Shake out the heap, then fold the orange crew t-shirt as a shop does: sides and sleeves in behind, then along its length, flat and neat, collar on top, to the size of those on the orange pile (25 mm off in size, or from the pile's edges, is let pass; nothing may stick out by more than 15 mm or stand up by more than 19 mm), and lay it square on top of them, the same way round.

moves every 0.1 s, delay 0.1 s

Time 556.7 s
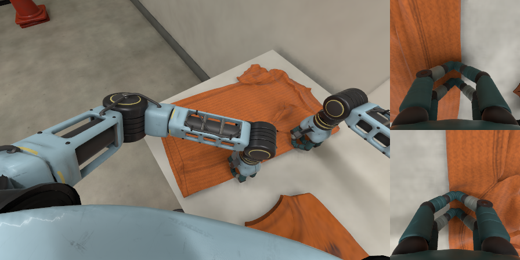C561 R596643318500600500461500592000t519496631i519506631m481506630r481496630e620572247 L539644292500600500539500408000t518503630i519493631m481495631r481505631e463582303 E512560

R498471498 L498473501
R489465495 L489464504
R477469490 L478463509
R464481485 L470464513
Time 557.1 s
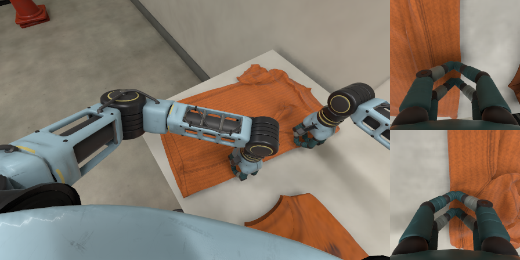C561 R595637317500600500461500592000t519496631i519506631m481506630r481496630e621569246 L538637292500600500539500408000t518503630i519493631m481495631r481505631e462580304 E512560

R456490482 L467465515e470484514
R458498483 L467465516
R465503485 L467466516
R478515490 L467466516
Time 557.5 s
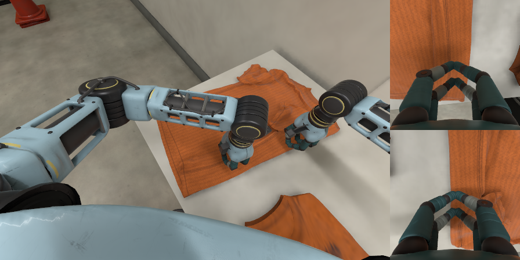C561 R583632312500600500461500592000t519496631i519506631m481506630r481496630e622570247 L528625297501600501539500408000t518503630i519493631m481495631r481505631e453575309 E512560

R488527495 L466467515
R495531498 L466476515
R498527499 L466487516
R499517499 L466495516
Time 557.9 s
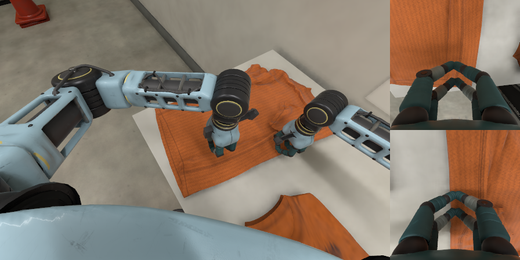C561 R578639310500600499461501592000t519496631i519506631m481506630r481496630e620573247 L518615302501600500539500408000t518503630i519493631m481495631r481505631e442571311 E512560

R499509499 L466499516
R499504499 L467500515
R500500499 L467500515
R500488499 L467500516
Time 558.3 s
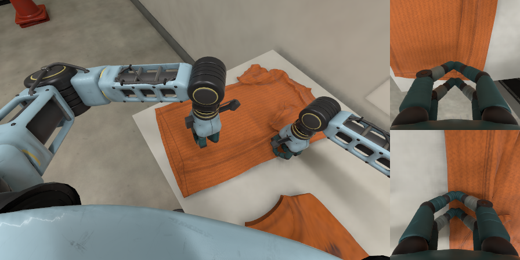C561 R578643310500600500461500592000t519496631i519506631m481506630r481496630e619575247 L507614308501600500539500408000t518503630i519493631m481495631r481505631e431569310 E512560

R498474498 L469500515e470492493
R488468495 L477499510
R476472489
R463482483
